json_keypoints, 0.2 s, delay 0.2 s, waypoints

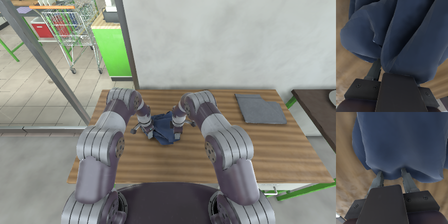R 496 -56 219, 2 1 -100, 100 -1 2, 51. L 498 128 216, 1 1 -100, -78 -62 -1, 52. Base. Head 0 52. Camera 13 0 1039, 62 0 -78, 0 -100 0
{"right": {"points": [493.0, -57.8, 339.4, 460.4, -56.3, 218.6, 531.3, -56.7, 220.3]}, "left": {"points": [496.8, 127.1, 336.1, 469.7, 105.3, 215.7, 526.1, 150.3, 216.5]}, "base": [0.0, 0.0, 0.000], "head": [-0.001, 0.902]}

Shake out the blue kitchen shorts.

{"right": {"points": [494.9, -57.0, 337.9, 461.8, -57.1, 218.2, 525.7, -57.8, 217.7]}, "left": {"points": [500.1, 127.2, 333.8, 475.5, 107.9, 213.6, 525.6, 148.0, 214.0]}, "base": [-0.6, 0.0, 0.000]}
